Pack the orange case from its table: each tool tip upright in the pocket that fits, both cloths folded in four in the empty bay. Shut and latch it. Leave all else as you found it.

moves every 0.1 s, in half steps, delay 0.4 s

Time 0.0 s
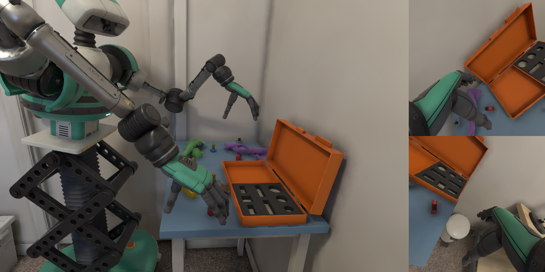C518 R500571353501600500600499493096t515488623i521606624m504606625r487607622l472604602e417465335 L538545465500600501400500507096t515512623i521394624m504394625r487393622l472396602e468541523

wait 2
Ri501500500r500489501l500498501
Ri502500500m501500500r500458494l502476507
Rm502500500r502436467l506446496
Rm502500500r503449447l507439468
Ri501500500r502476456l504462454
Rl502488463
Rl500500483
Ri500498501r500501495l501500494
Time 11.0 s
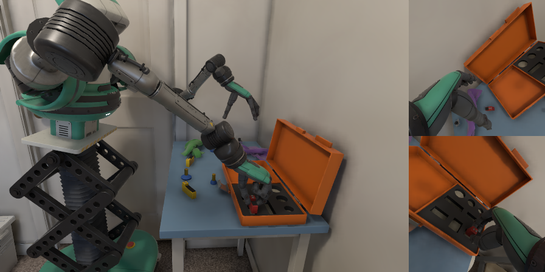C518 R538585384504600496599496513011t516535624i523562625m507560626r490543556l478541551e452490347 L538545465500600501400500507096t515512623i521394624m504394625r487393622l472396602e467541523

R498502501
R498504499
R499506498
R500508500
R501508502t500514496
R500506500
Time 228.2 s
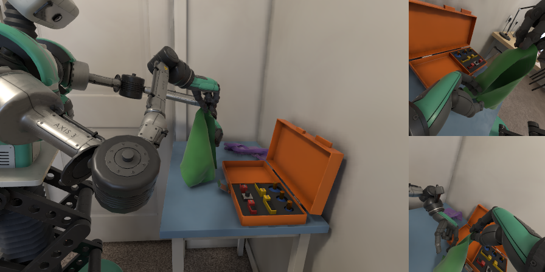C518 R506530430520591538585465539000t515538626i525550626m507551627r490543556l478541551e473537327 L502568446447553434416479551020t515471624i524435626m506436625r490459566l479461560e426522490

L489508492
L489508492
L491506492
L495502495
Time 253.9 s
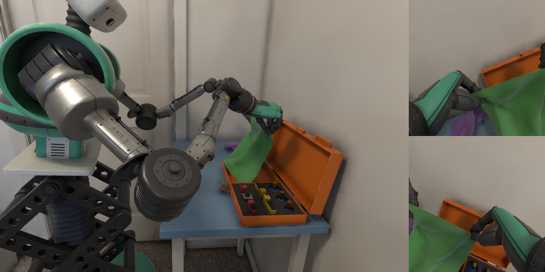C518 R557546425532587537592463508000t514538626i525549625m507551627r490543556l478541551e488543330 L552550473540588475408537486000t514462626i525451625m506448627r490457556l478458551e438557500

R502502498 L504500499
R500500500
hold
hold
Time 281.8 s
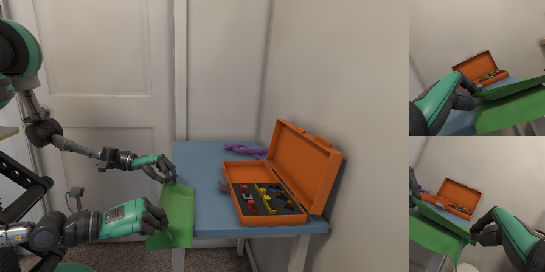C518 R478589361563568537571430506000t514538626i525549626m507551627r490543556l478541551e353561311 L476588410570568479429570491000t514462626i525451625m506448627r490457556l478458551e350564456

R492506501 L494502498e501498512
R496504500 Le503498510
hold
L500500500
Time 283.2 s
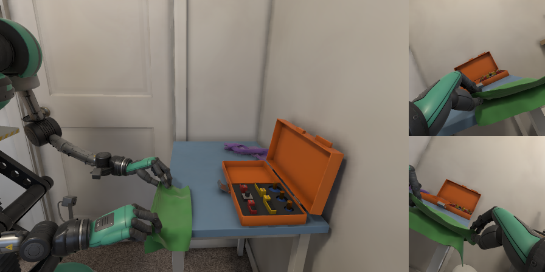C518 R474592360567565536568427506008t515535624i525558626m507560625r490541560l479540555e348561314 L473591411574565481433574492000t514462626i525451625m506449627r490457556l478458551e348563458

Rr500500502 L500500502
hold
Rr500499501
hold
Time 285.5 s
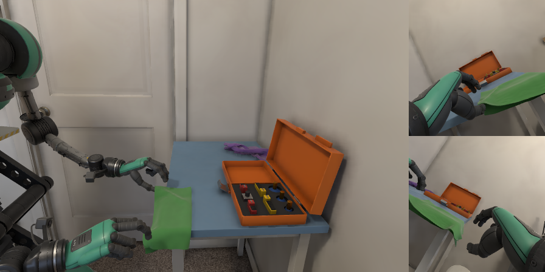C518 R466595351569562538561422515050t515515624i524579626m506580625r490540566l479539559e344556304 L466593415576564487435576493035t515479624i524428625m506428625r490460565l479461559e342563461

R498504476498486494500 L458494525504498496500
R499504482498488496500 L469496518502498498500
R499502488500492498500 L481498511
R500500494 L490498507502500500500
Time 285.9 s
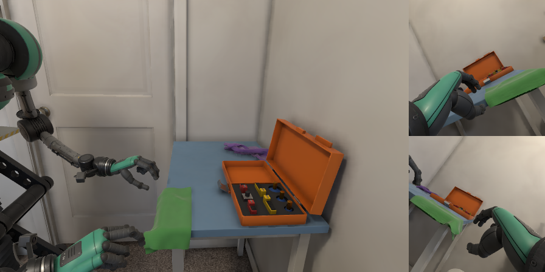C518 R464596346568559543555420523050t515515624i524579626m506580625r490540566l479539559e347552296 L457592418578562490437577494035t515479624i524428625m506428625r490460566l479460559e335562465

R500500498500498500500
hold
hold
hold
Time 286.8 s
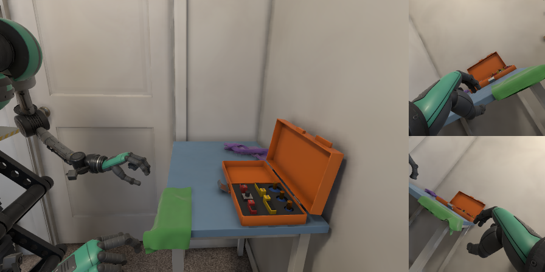C518 R463596342566557548550418529050t515515624i524579626m506580625r490540566l479539559e351549290 L450591423579561493438579495035t515479624i524428625m506428625r490460566l479460559e329559471

R502552500500500500500e506542500 L502552500e513542511
R500544500e504540498 L500544500e509540509
R500534500e502538494 L500536500e507540510
R500524500e499534490 L500524500e503540510
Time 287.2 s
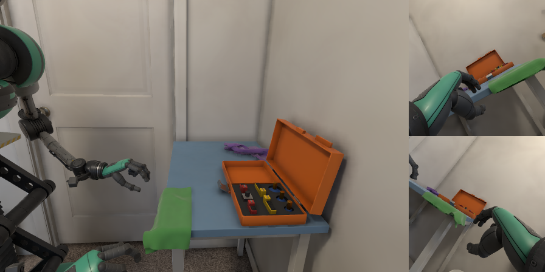C518 R463604342566557548550418529050t515515624i524579626m506580625r490540566l479539559e351554291 L449599423579561493438579495035t515479624i524428625m506428625r490460566l479460559e331564473

R502510500e497522490 Le501528508
R502498500e500506496 L500498500
R500494500500500498500e500498500
hold
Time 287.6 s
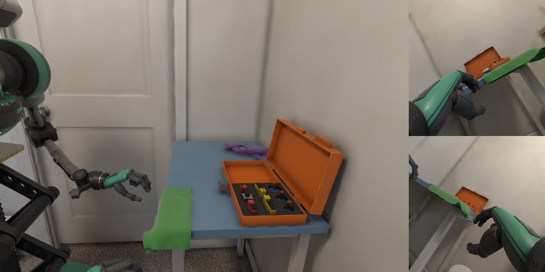C518 R463614342566558548550418529050t515515624i524579626m506580625r490540566l479539559e352563290 L450609423579561493438579495035t515479624i524428625m506428625r490460566l479460559e333572475

hold
R506498502502496498500t500498500i500502500m500501500
R510494501504492496500t500493500i500507500m500507500
R518490505505486492500t500490500i500510500m500510500
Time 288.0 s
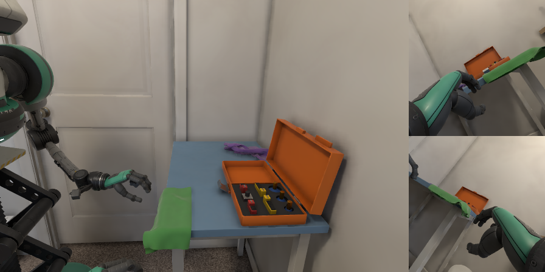C518 R463614342566557548550418529050t515515624i524579626m506580625r490540566l479539559e352565289 L450609423579561493439579495035t515479624i524428625m506428625r490460566l479460559e333576476

R523486506507480487500m500508500
R529482508507478485500
R529482510509476487500
R529482514509476489500
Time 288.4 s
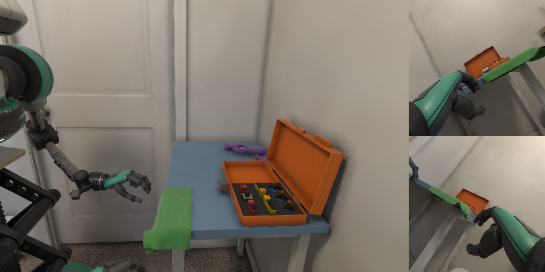C518 R465613343566555552546416529058t515511625i524583626m506583625r490540566l479539559e354565288 L450609423579561493439579495035t515479624i524428625m506428625r490460566l479460559e333576476

R527484518507478489500
R528488526505480492500
R528490532506482494500
R527490534506484496500
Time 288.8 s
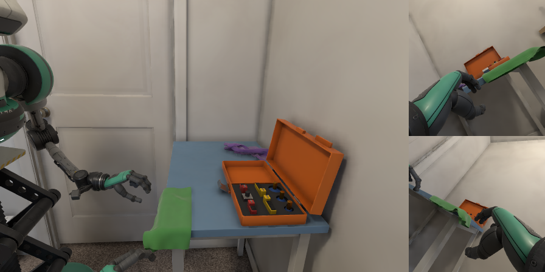C518 R471609345561544566532410530070t515504625i524589626m506589625r490540566l479539559e365566289 L450609423579561493438579495035t515479624i524428625m506428625r490460566l479460559e333576476

R525492534506484496500
R526492532506484496500
R524494530506484496500
R518494523504488496500
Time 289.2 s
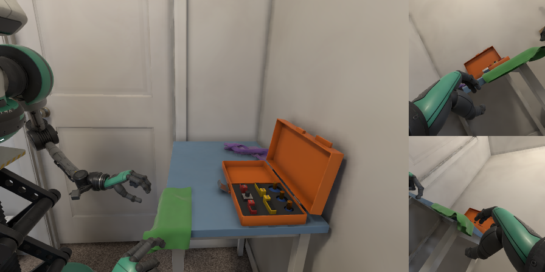C518 R476606352553537576522407530070t515504625i524589626m506589625r490540566l479539559e378567293 L450609423579561493438579495035t515479624i524428625m506428625r490460566l479460559e333576476

R511496515502492498500
hold
hold
hold
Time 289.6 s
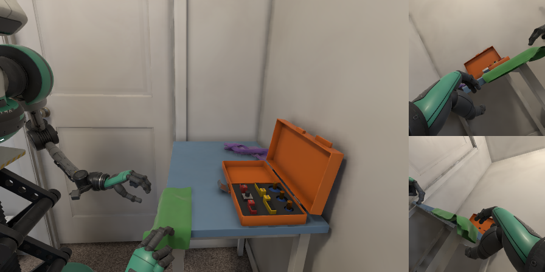C518 R481604359545532583516405528070t515504625i524589626m506589625r490540566l479539559e389568301 L450609423579561493438579495035t515479624i524428625m506428625r490460566l479460559e333576476

R502500506
R505500512
R507500520
R510500525
R510500527
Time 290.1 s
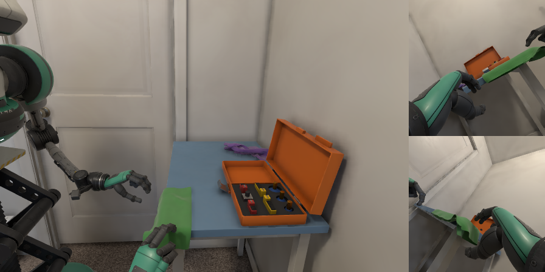C518 R482604360543531585514405528070t515504625i524589626m506589625r490540566l479539559e392568303 L450609423579561493438579495035t515479624i524428625m506428625r490460566l479460559e333576476

R512500527
R512500527
R510500527
R508498522
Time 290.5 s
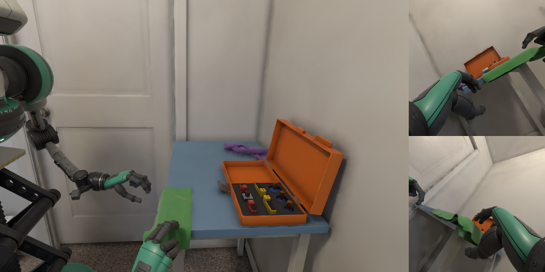C518 R484604364543531585514405528070t515504625i524589626m506589625r490540566l479539559e393568306 L450609423579561493438579495035t515479624i524428625m506428625r490460566l479460559e333576476

R505494516
R502490506
R502488498
R499490492
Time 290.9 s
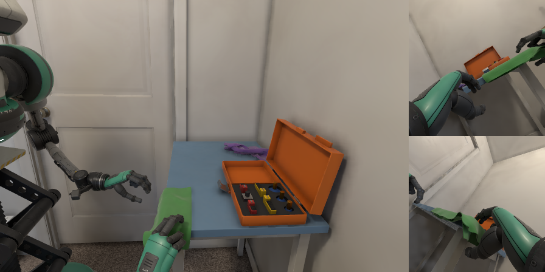C518 R486604370543531585515405528070t515504625i524589626m506589625r490540566l479539559e396569310 L450609423579561493438579495035t515479624i524428625m506428625r490460566l479460559e333576476

R499488490
R499488488
R499488488
R499490490
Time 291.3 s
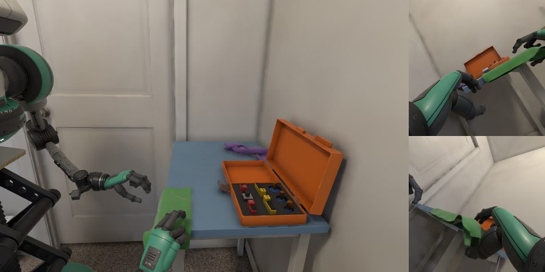C518 R487602371543532584515405528070t515504625i524589626m506589625r490540566l479539559e396569309 L450609423579561493438579495035t515479624i524428625m506428625r490460566l479460559e333576476

R499488492502500500500
R499486492
R499488492
R500490494
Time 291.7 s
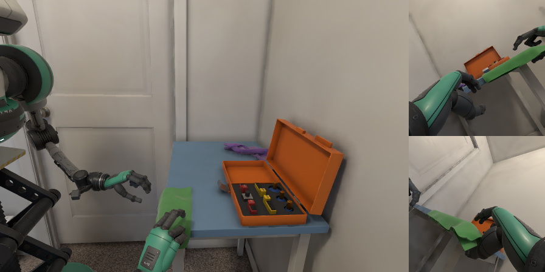C518 R487600369543532584514405528070t515504625i524589626m506589625r490540566l479539559e395568307 L450609423579561493438579495035t515479624i524428625m506428625r490460566l479460559e333576476

R498492496
hold
hold
hold
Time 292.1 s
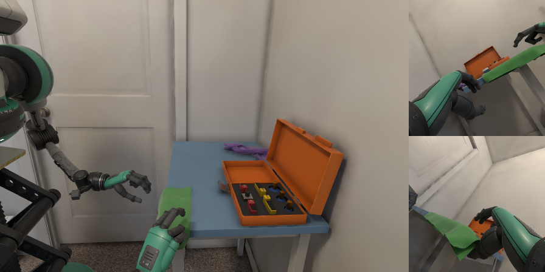C518 R487597367543531585515405527070t515504625i524589626m506589625r490540566l479539559e394567305 L450609423579561493438579495035t515479624i524428625m506428625r490460566l479460559e333576476

hold
hold
hold
Rt500503500i500499500m500497500
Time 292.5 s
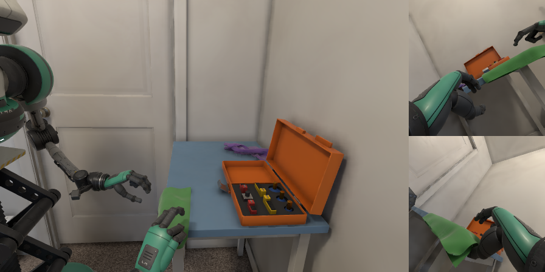C518 R486596367543531585514405527070t515504625i524589626m506589625r490540566l479539559e393567304 L450609423579561493438579495035t515479624i524428625m506428625r490460566l479460559e333576476

Rt500505500i500497500m500495500
Ri500496500m500495500
Rt500504500m500495500
Rt500504500i500496500m500495500
Rt500504500i500496500m500495500
Rt500504500i500496500m500495500
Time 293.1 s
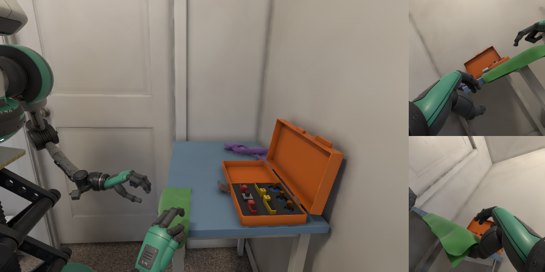C518 R486596367543531585514405527064t515508625i524587626m506586625r490540566l479539559e393567304 L450609423579561493438579495035t515479624i524428625m506428625r490460566l479460559e333576476

Rt500504500i500495500m500495500
Rt500504500i500495500m500495500
Rt499504500i500495500m500495500
Rt499504500i500494500m500495500
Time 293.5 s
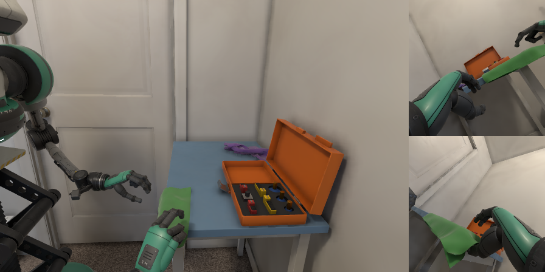C518 R486596367543531585514405527054t515512625i524582626m506580625r490540566l479539559e393567304 L450609423579561493438579495035t515479624i524428625m506428625r490460566l479460559e333576476

Rt500504500i500494500m500495500
Rt500504500i500494500m500495500
Rt500505500i500494500m500495500
Rt500505500i500493500m500495500
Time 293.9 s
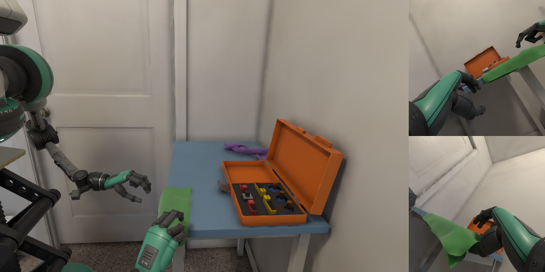C518 R486596367543531585514405527044t515516625i524576626m506574625r490540566l479539559e393567304 L450609423579561493438579495035t515479624i524428625m506428625r490460566l479460559e333576476

Rt500505500i500493500m500495500
Rt501506500i500493500m500495500
Rt501506500i500493500m500495500
Rt501507500i499493500m500495500
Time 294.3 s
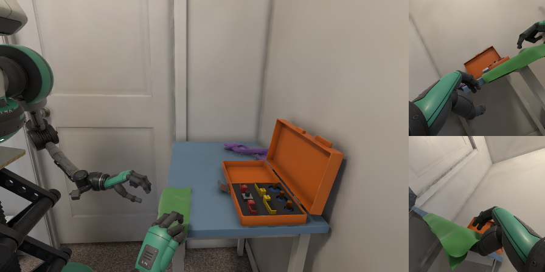C518 R486596367543531585514405527032t515521625i524569626m506567625r490540566l479539559e393567304 L450609423579561493438579495035t515479624i524428625m506428625r490460566l479460559e333576476

Rt501508500i499493500m500495500
Rt501508499i500493499m500495500
R500498502t501509499i500493499m500495500
Rt502509499i500494499m500495500
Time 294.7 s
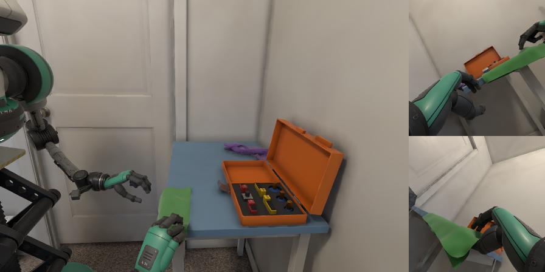C518 R486596367543531585514405527021t514524625i524560626m506561625r490540566l479539559e393567304 L450609423579561493438579495035t515479624i524428625m506428625r490460566l479460559e333576476

Ri500495499m500494499
Rt502508499i500496499m500494499
Rt502509500m500495500
Rt502509499m500496500
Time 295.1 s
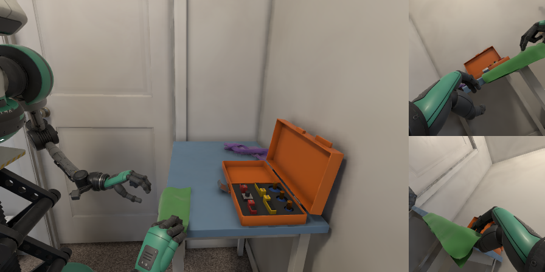C518 R486596366543531585515405527009t513530625i524552625m506555626r490540566l479539559e393567304 L450609423579561493438579495035t515479624i524428625m506428625r490460566l479460559e333576476

Rt502510499
Rt502513498m500497499
Rt502512499i499499500m500498499
Rt503513497i499498500m499495498r500500499
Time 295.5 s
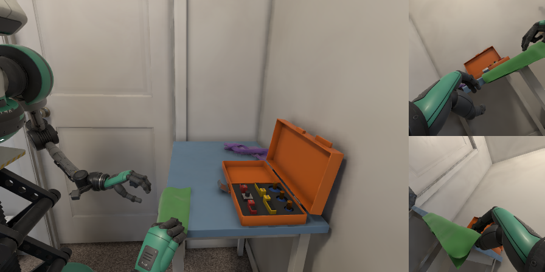C518 R486596366543531585515405528002t513533626i524549625m506550626r490540566l479539559e393567304 L450609423579561493438579495035t515479624i524428625m506428625r490460566l479460559e333576476

Rt503518494i498495498m499492496r500500497l500500497
Rt503519494i498493498m499491496l501500497
Rr500500497
R500498504r500500497l501501498
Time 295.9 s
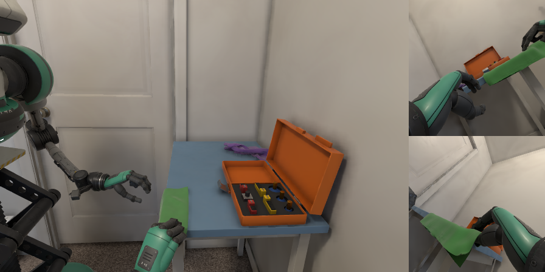C518 R486596366543531585515405528001t513534627i524550626m507550627r490540566l479539559e393567303 L450609423579561493438579495035t515479624i524428625m506428625r490460566l479460559e333576476

R498500502l501500498
Rr500500497l500500498
Rr500500497l500500498
R498502500l500500498
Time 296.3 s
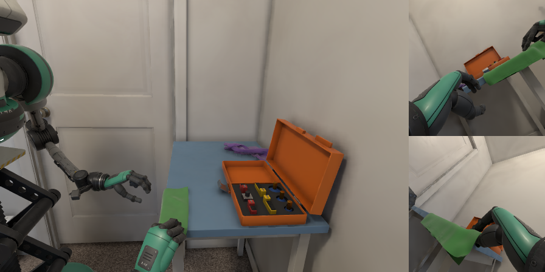C518 R486596366543531585515405527000t513534626i524547625m507549626r490540563l479539557e393567303 L450609423579561493438579495035t515479624i524428625m506428625r490460566l479460559e333576476

Rr500501498l500501498
Rt503520494r500501498l500501498
R498500498t503518495i498496499m498493497
Rt503519494m498493496r499501499l500501499
R500502498t503518495l500501499
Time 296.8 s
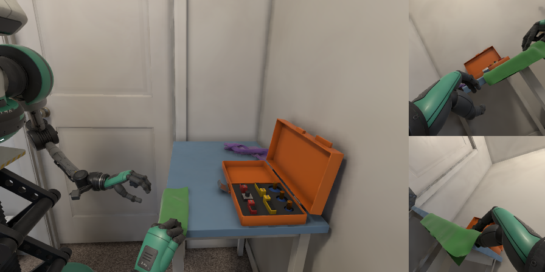C518 R486596366543531585514405527000t513534626i524547625m507549627r490540559l479540553e393567304 L450609423579561493438579495035t515479624i524428625m506428625r490460566l479460559e333576476

R500502498t503515496i499496499m500494497r499502500l500501500
Rt503513497i499496499m500495498r500501501l500500501
R500500496r500500502l501499502
Rr500500502l501499502
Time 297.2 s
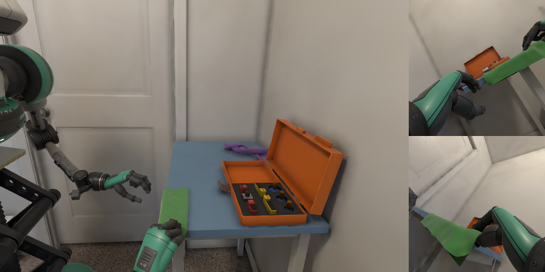C518 R486596366543531585514405527000t513535626i524549625m506549627r490541557l478541551e393567303 L450609423579561493438579495035t515479624i524428625m506428625r490460566l479460559e333576476

R498500498r500500502
R498500498m499494497l500500501
hold
R500500498
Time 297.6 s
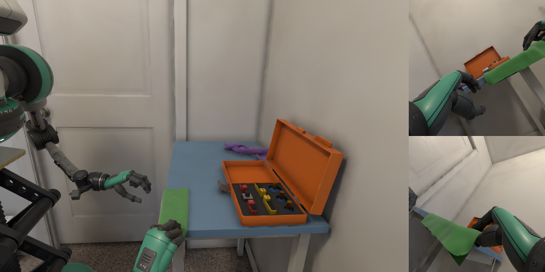C518 R486597365543531585514405527000t513535626i524549625m507550627r490542558l478541553e393567303 L450609423579561493438579495035t515479624i524428625m506428625r490460566l479460559e333576476

hold
R500500498
hold
hold
hold
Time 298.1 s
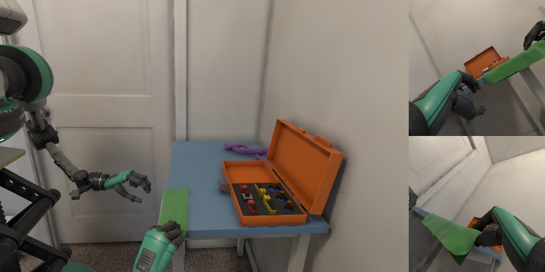C518 R486597365543531585514405527000t513535626i524550626m507550627r490542560l478541554e393567303 L450609423579561493438579495035t515479624i524428625m506428625r490460566l479460559e333576476

R500496502496500498500
R500490504492500499500
R500480506486500499500
R502474506482500499500
R503468510478500498500
R503468512476500498500
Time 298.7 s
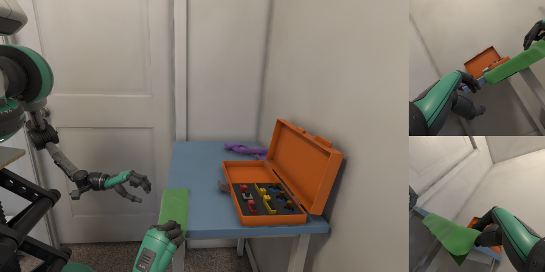C518 R486596365544532584514405529000t513535626i524550626m507550627r490542560l478541554e393567303 L450609423579561493438579495035t515479624i524428625m506428625r490460566l479460559e333576476

R503468514474500498500t502514496
R501470518472500498500t502513496
R499472520470500496500
R497474520468500496500
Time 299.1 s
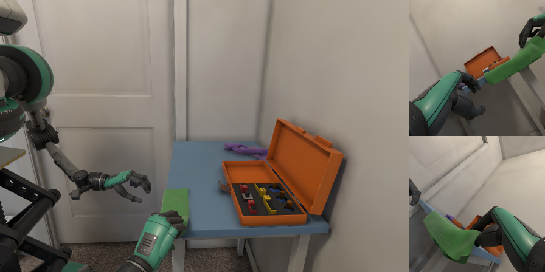C518 R486591367544544579513410542000t514535626i524549625m507550627r490542560l478541554e391563296 L450609423579561493438579495035t515479624i524428625m506428625r490460566l479460559e333576476

R498474522468500498500t502515496m499494497
R498474522470500498500t502516496i498495498m499493497r500500499
R498476524470500496500t502517495r500501498l500500499
R496480528470500496500t502518495i498494498m499492496l500501498
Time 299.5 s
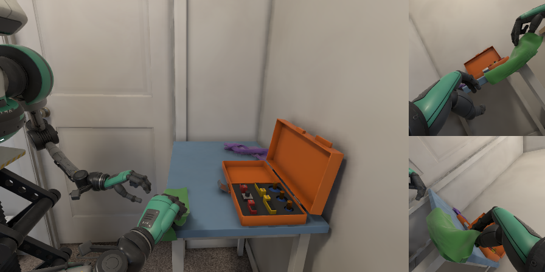C518 R487586370545559567511422561000t514535626i524549625m507550627r490542560l478541554e392556289 L450609423579561493439579495035t515479624i524428625m506428625r490460566l479460559e333576476

R496484530470500498500r500501498
R496486532468500498500r500501498l500501498
R494488532468500498500t502519494
R494490532470500498500e553410514
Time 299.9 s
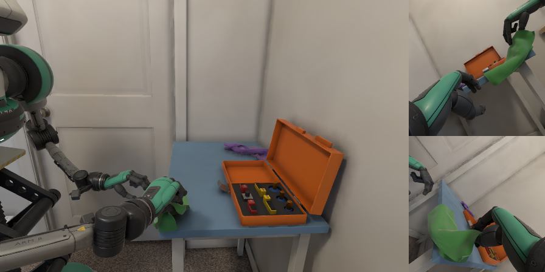C518 R486581375547572552510438577000t514535626i524549625m507550627r490542559l478541553e397545283 L450609423579561493439579495035t515479624i524428625m506428625r490460566l479460559e333576476

R494490530472498498500e552408524
R494490529472498498500e546412533
R495492520478500500500r500500499e532440528
R499496512486502499500
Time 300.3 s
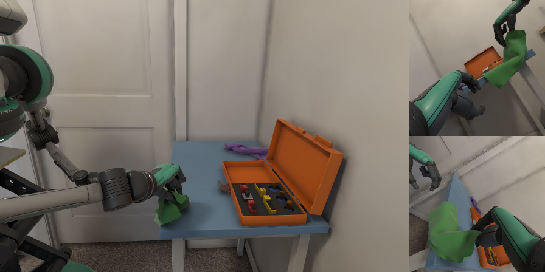C518 R486579381548581534509457590000t514535626i524549625m507550627r490543556l478542551e407530283 L450609423579561493439579495035t515479624i524428625m506428625r490460566l479460559e333576476

R498500504t502517495
R500496502498500500500t502514496i499496499m499494497r500500501
Rt502513497i499497499r500499502l501499502
Rr500499503
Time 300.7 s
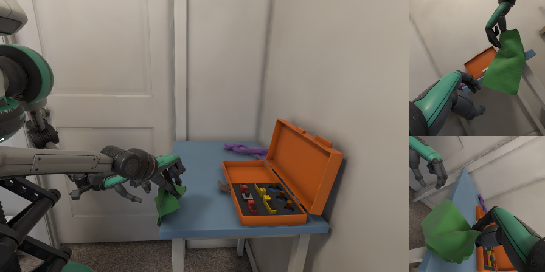C518 R485578386549585520508473596000t514535626i524549625m507550627r490543556l478542551e416513288 L450609423579561493438579495035t515479624i524428625m506428625r490460566l479460559e333576476

Rl501499502
Rr500499502l501499502
hold
hold
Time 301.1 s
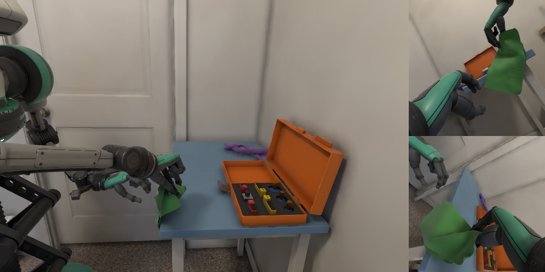C518 R485578387549585518508475596000t514535626i524549625m507550627r490542557l478541552e417512289 L450609423579561493438579495035t515479624i524428625m506428625r490460566l479460559e333576476

hold
hold
hold
hold
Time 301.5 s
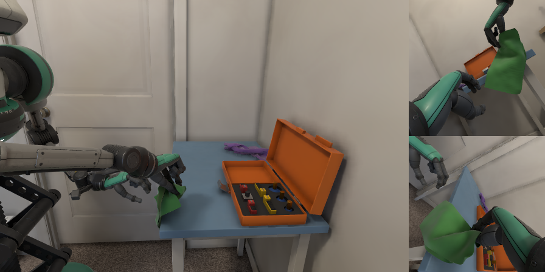C518 R485578387549585518508475596000t514535627i524549625m507550627r490541560l479540554e417512289 L450609423579561493438579495035t515479624i524428625m506428625r490460566l479460559e333576476

R502494502498500500500 L502492502
R504486506 L502484502500498502500
R509476511496500500500 L504474506500498504500
R513468515496500500500 L507464508499498508500
R517462519494500498500 L509456511499496510500
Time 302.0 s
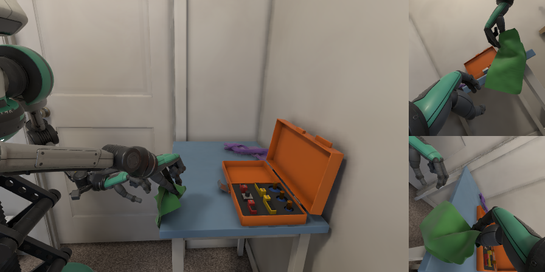C518 R485578387549585518508475596000t514535627i524549625m507550627r490541560l479540554e417512289 L450609423579561493438579495035t515479624i524428625m506428625r490460566l479460559e333576476

R517460519494500498500 L511450511501496510500
R515458517494500498500 L513448511501498510500
R513458517494500500500e511474519 L515448511501498510500
R513456515494500500500 L519452513501496510500
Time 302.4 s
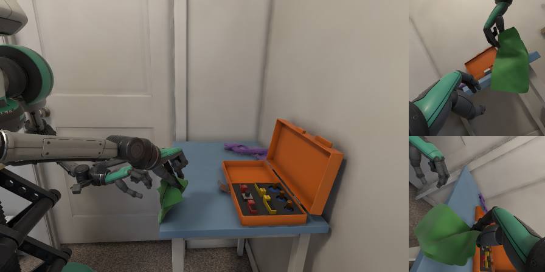C518 R487573389549586516508477597000t514535627i524549625m507550627r490541560l479540554e418510291 L451604424577564493436577494035t515479624i524428625m506428625r490460566l479460559e331576475

R509454515494500498500 L525458512499496510500
R507454514494502498500 L533466514499498510500
R507454514494502498500 L539468515501498510500
R505454512494500498500 L541472517501498510500e557498518
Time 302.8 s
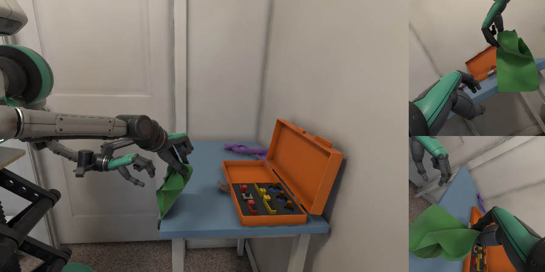C518 R490565392549586512508482598000t514535627i524549625m507550627r490541560l479540554e421506295 L453593426572569495430571493035t515479624i524428625m506428625r490460566l479460559e332575477

R503454512494500500500 L543472515499498510500e559496516
R503456510494500500500 L545472515499496510500
R500454506494500500500 L545472517501496510500
R496460502 L543474517501498510500
